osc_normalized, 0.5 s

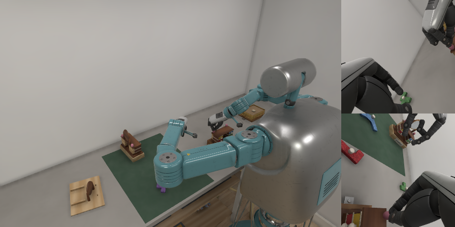R 446 24 117, 28 -21 -94, 64 77 2, 0, tips 12 40 125, 18 49 125, 6 44 69. L 485 217 154, 27 -27 -93, -65 66 -38, 11, tips 15 -29 125, 16 -65 125, 6 -44 74. Base. Camera -262 833 844, 70 -50 -51, -58 -82 1

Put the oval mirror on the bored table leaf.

[-0.006, 0.008, 0.047, 0.000, 0.000, 0.000, 1.00, 0.002, 0.002, 0.004, 0.004, -0.005, -0.001, 0.000, 0.000, 0.000, 0.000, 0.000, 0.000, 0.000, 0.000, 0.000, 0.78, 0.000, 0.000, 0.000, 0.000, 0.000, 0.000, 0.000, 0.000, 0.000, 0.000, 0.000, 0.000]
